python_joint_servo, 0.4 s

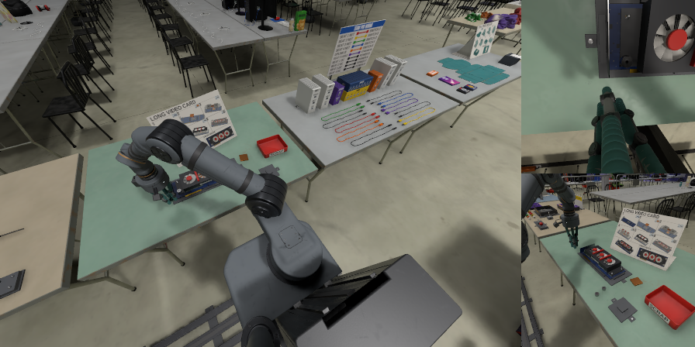R joints -1 -44 54 75 -16 60 -13, 539 325 78, 0 0 -100, 66 -75 0, 19. Torso joints 775. Base. Camera 5 135 800, 53 -28 -81, -46 -89 0
arm.servo_j([-0.021, -0.764, 0.940, 1.311, -0.280, 1.043, -0.218])
arm.gripper.move(0.019)
torso.move(0.775)
base.move(0.000, 0.000, 0.000)

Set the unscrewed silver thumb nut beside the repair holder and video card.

arm.servo_j([0.018, -0.863, 1.023, 1.372, -0.223, 0.875, 0.408])
arm.gripper.move(0.009)
torso.move(0.774)
